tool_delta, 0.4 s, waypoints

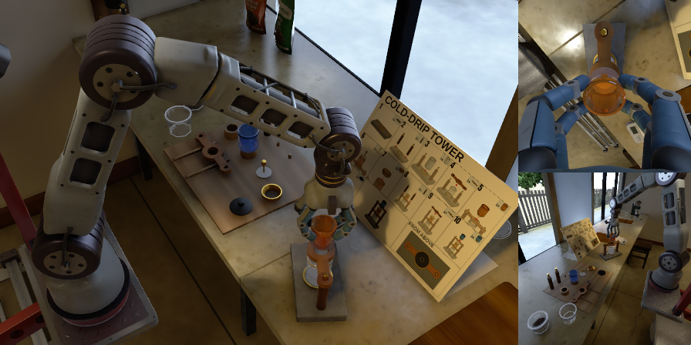R 130 886 714, 0 100 0, 100 0 3, 35, tips 19 -26 146, 18 25 146, -18 24 146, -18 -25 146. Base. Camera 1089, 0 71 70, 100 0 0

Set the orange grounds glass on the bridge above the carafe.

R500501507500500501485t500515495i500479492m500478493r500521493 B500500500
